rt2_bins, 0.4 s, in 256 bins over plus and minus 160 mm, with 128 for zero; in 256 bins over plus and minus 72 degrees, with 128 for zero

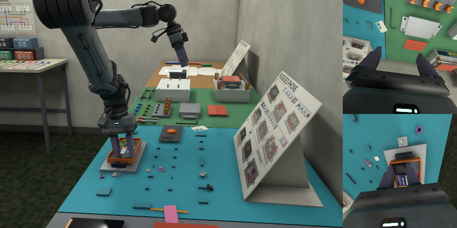R 112 -215 44, 14 0 -99, -99 1 -14, 33. L 276 248 256, 34 0 -94, 0 100 0, 94. Base. Camera 313 -1079 458, -6 95 -31, 100 7 1

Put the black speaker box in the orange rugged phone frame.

0 128 128 134 128 128 128 124 128 128 128 128 128 128 0 128 128 128
